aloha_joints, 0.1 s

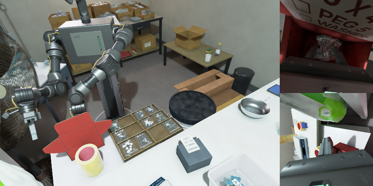R joints 48 -6 13 80 -51 -86 -89, 748 -176 1021, 64 19 -75, -52 -61 -60, 0. L joints 84 -10 -119 56 -57 -15 9, 657 -1 840, 43 5 -90, 45 -88 17, 52. Torso joints 773. Base. Camera 1217 359 1618, -78 -3 -62, 3 100 -8
[1.460, -0.171, -2.075, 0.975, -0.995, -0.264, 0.152, 0.48, 0.833, -0.113, 0.225, 1.388, -0.896, -1.504, -1.551, 0.00, 0.773, 0.000, 0.000, 0.000]

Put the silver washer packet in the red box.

[1.460, -0.170, -2.075, 0.976, -0.995, -0.264, 0.153, 0.48, 0.833, -0.114, 0.226, 1.388, -0.896, -1.504, -1.551, 0.00, 0.773, 0.000, 0.000, 0.000]
